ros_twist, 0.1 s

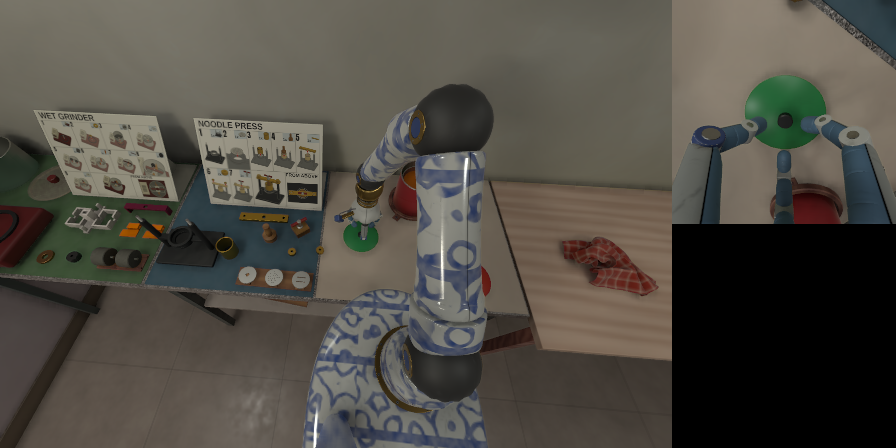R 459 108 58, -1 -1 -100, 100 1 -1, 45, tips 0 -31 146, 26 15 147, -27 16 146. Base. Head 5 58. Camera 9 157 796, 53 5 -85, 9 -100 0

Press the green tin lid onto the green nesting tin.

twist: {linear: {x: 0.001, y: 0.000, z: -0.060}, angular: {x: 0.00, y: 0.00, z: 0.00}}
gripper: {position: 0.036}
thumb: {thumb_x: 0.000, thumb_y: 0.000, thumb_z: 0.000}
index: {index_x: 0.000, index_y: 0.000, index_z: 0.000}
middle: {middle_x: 0.000, middle_y: 0.000, middle_z: 0.000}
cmd_vel: {linear: {x: 0.000, y: 0.000}, angular: {z: 0.00}}
head: {pan: 0.00, tilt: 0.00}
